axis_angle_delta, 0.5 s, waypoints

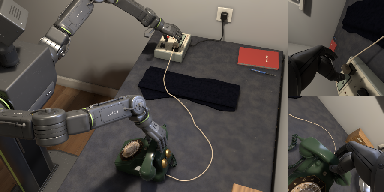R 602 9 139, -11 -8 -99, 99 4 -11, 26, tips 12 19 104, 17 57 105, 4 57 105, -10 57 102, -23 73 92. L 475 674 143, 10 45 -89, -99 5 -9, 54, tips 12 -6 105, 18 -72 106, 3 -72 106, -10 -73 102, -23 -75 92. Camera 846 -674 1099, -27 66 -70, 94 34 -4

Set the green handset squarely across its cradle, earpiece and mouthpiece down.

right position: 0.4 0.1 -1.6; rotation: -0.97 -0.05 -0.22 2.2; gripper: 1.1; thumb: 0.1 3.5 -1.5; index: 0.0 -2.0 -0.7; middle: 0.1 -1.2 -0.4; ring: 0.0 -0.6 -0.2; little: 0.0 0.0 0.0
left position: -0.1 0.0 0.0; thumb: 0.0 0.0 0.0; index: 0.0 0.0 0.0; middle: 0.0 0.1 -0.1; ring: 0.0 0.0 0.0; little: 0.1 0.0 0.0
